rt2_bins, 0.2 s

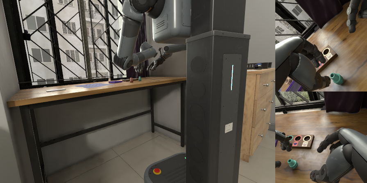R 600 -145 854, -20 68 -71, 98 10 -19, 28, tips 17 16 124, 26 77 125, 6 43 75, -13 40 67. L 586 -23 844, 14 5 -99, -99 -5 -14, 32, tips 17 -22 123, 26 -71 125, 6 -71 125, -13 -40 66. Base. Camera -439 500 854, 89 -43 -16, -44 -90 -5

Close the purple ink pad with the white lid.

0 128 129 128 128 128 128 180 128 128 128 128 128 128 128 128 128 128 128 128 128 129 128 128 128 128 170 128 128 128 128 128 128 128 128 128 128 128 128 128 128 144
